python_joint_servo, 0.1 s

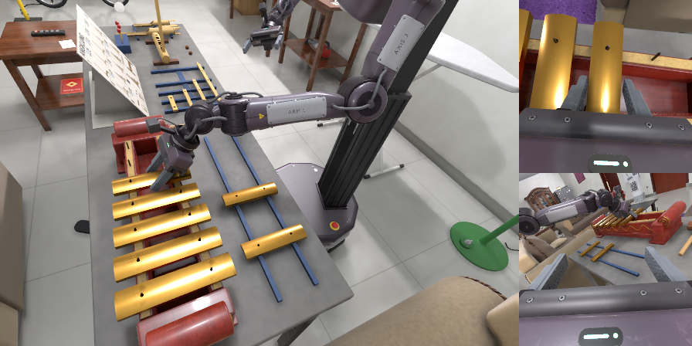R joints -27 67 -24 111 -10 44 -133, 334 -144 951, 34 94 -7, 88 -34 -33, 110. L joints 15 19 -10 69 -4 -46 -147, 646 353 814, 60 20 -77, 31 -95 0, 50. Torso joints 812. Base. Camera 485 820 1345, -15 -66 -73, -99 10 11
right.servo_j([-0.473, 1.166, -0.413, 1.934, -0.175, 0.762, -2.325])
right.gripper.move(0.110)
left.servo_j([0.266, 0.338, -0.167, 1.211, -0.073, -0.804, -2.561])
left.gripper.move(0.050)
torso.move(0.812)
base.move(0.000, 0.000, 0.000)

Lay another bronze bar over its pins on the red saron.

left.servo_j([0.259, 0.344, -0.157, 1.250, -0.087, -0.837, -2.554])
left.gripper.move(0.059)
